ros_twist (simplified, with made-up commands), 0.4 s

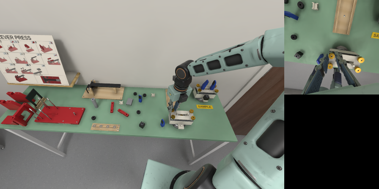R 410 95 122, 0 0 -100, 61 -80 0, 26. Base. Camera -7 157 712, 61 18 -77, 29 -96 0

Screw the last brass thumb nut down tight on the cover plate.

twist: {linear: {x: 0.000, y: 0.000, z: 0.000}, angular: {x: 0.00, y: 0.00, z: -0.01}}
gripper: {position: 0.017}
cmd_vel: {linear: {x: 0.000, y: 0.000}, angular: {z: 0.000}}
